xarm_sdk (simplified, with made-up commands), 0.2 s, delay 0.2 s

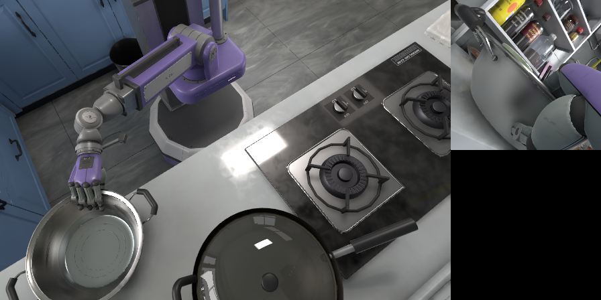R 465 -523 839, 63 -34 -70, 67 -22 71, 2, tips 17 39 121, 20 63 121, 5 50 121, -12 54 118, -27 68 107. Camera 814 -334 1574, -36 21 -91, 56 83 -3
arm.set_servo_cartesian([465.0, -523.0, 839.4, 134.8, 5.2, 66.3])
arm.set_gripper_position(19)
arm.move_thumb(16.5, 39.0, 121.0)
arm.move_index(20.3, 62.5, 121.0)
arm.move_middle(5.3, 49.6, 120.6)
arm.move_ring(-11.6, 54.0, 117.6)
arm.move_little(-27.2, 68.1, 107.4)

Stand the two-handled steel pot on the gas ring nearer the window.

arm.set_servo_cartesian([464.3, -523.2, 849.7, 132.7, 4.8, 66.2])
arm.set_gripper_position(0)
arm.move_thumb(21.0, 73.9, 98.7)
arm.move_index(20.3, 56.6, 119.8)
arm.move_middle(5.1, 43.0, 117.1)
arm.move_ring(-11.5, 53.8, 117.5)
arm.move_little(-27.2, 64.7, 107.3)
